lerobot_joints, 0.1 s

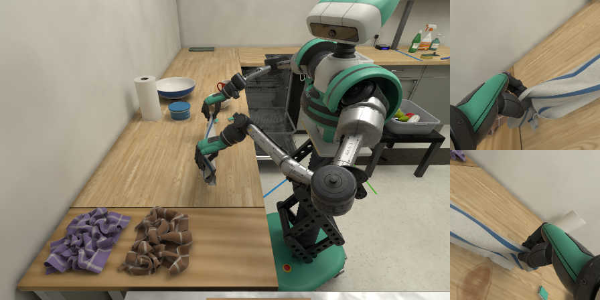R joints 56 61 -66 124 30 -66 63, 495 -175 1025, 20 1 -98, 98 6 20, 0, tips 15 35 125, 20 50 125, 5 49 126, -12 47 122, -28 84 109. L joints 48 57 -59 125 24 -73 65, 490 168 1018, 21 0 -98, -98 -1 -21, 0, tips 20 -44 121, 22 -60 124, 6 -49 126, -13 -49 122, -27 -51 109. Torso joints 354. Base. Camera 398 856 1557, 2 -82 -57, -100 -2 -1
{"right_j1.pos": 56.3, "right_j2.pos": 61.3, "right_j3.pos": -66.2, "right_j4.pos": 123.7, "right_j5.pos": 29.9, "right_j6.pos": -66.3, "right_j7.pos": 63.4, "right_grip.pos": 0, "right_thumb_x.pos": 14.8, "right_thumb_y.pos": 35.3, "right_thumb_z.pos": 125.2, "right_index_x.pos": 19.9, "right_index_y.pos": 49.8, "right_index_z.pos": 125.4, "right_middle_x.pos": 4.6, "right_middle_y.pos": 48.8, "right_middle_z.pos": 126.4, "right_ring_x.pos": -12.2, "right_ring_y.pos": 46.8, "right_ring_z.pos": 121.9, "right_little_x.pos": -27.7, "right_little_y.pos": 84.5, "right_little_z.pos": 109.5, "left_j1.pos": 47.5, "left_j2.pos": 56.7, "left_j3.pos": -58.7, "left_j4.pos": 124.5, "left_j5.pos": 23.7, "left_j6.pos": -72.7, "left_j7.pos": 65.1, "left_grip.pos": 0, "left_thumb_x.pos": 19.9, "left_thumb_y.pos": -43.9, "left_thumb_z.pos": 121.0, "left_index_x.pos": 21.6, "left_index_y.pos": -59.6, "left_index_z.pos": 123.9, "left_middle_x.pos": 6.4, "left_middle_y.pos": -49.0, "left_middle_z.pos": 126.3, "left_ring_x.pos": -12.8, "left_ring_y.pos": -48.6, "left_ring_z.pos": 121.8, "left_little_x.pos": -27.5, "left_little_y.pos": -50.6, "left_little_z.pos": 109.5, "t1.pos": 353.8, "forward.pos": 0.0, "left.pos": 0.0, "turn_left.pos": 0.0}

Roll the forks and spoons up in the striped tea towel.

{"right_j1.pos": 54.4, "right_j2.pos": 62.8, "right_j3.pos": -66.6, "right_j4.pos": 126.1, "right_j5.pos": 28.5, "right_j6.pos": -66.3, "right_j7.pos": 65.0, "right_grip.pos": 0, "right_thumb_x.pos": 18.2, "right_thumb_y.pos": 64.5, "right_thumb_z.pos": 113.4, "right_index_x.pos": 19.4, "right_index_y.pos": 33.4, "right_index_z.pos": 118.6, "right_middle_x.pos": 4.6, "right_middle_y.pos": 39.9, "right_middle_z.pos": 121.5, "right_ring_x.pos": -12.2, "right_ring_y.pos": 46.8, "right_ring_z.pos": 121.9, "right_little_x.pos": -27.7, "right_little_y.pos": 84.5, "right_little_z.pos": 109.4, "left_j1.pos": 45.6, "left_j2.pos": 58.0, "left_j3.pos": -59.1, "left_j4.pos": 126.8, "left_j5.pos": 22.4, "left_j6.pos": -73.0, "left_j7.pos": 66.7, "left_grip.pos": 0, "left_thumb_x.pos": 17.5, "left_thumb_y.pos": -57.5, "left_thumb_z.pos": 114.8, "left_index_x.pos": 20.8, "left_index_y.pos": -50.5, "left_index_z.pos": 120.7, "left_middle_x.pos": 5.2, "left_middle_y.pos": -39.5, "left_middle_z.pos": 121.0, "left_ring_x.pos": -12.8, "left_ring_y.pos": -48.5, "left_ring_z.pos": 121.8, "left_little_x.pos": -27.4, "left_little_y.pos": -50.6, "left_little_z.pos": 109.5, "t1.pos": 353.9, "forward.pos": 0.0, "left.pos": 0.0, "turn_left.pos": 0.0}
